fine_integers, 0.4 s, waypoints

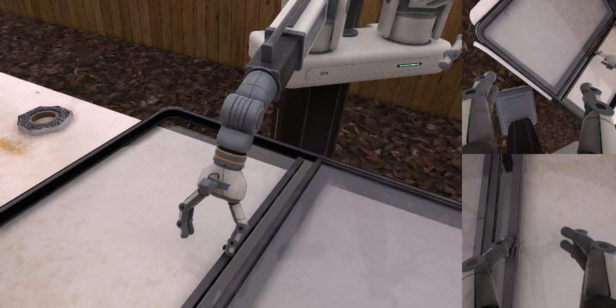R 538 -592 56, 32 -35 -88, -67 -74 5, 75, tips 0 -50 146, 12 42 147, -12 42 147. L 500 -49 326, 26 -34 -90, -18 -94 30, 126, tips 0 75 145, 12 -74 147, -12 -74 147. Camera 992 -688 588, -78 24 -58, 27 96 3
53770,-59200,5624,26671,-10009,6369,7462,0,-5014,14554,1151,4158,14655,-1151,4158,14655,50033,-4946,32627,27691,-1902,4195,12610,0,7516,14544,1152,-7410,14652,-1151,-7410,14652

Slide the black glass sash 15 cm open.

52315,-59344,5585,26671,-9978,6305,6238,0,-3669,14433,1151,4206,14650,-1151,4206,14650,49916,-5018,32669,27685,-1909,4213,12610,0,7516,14543,1152,-7410,14652,-1152,-7410,14652
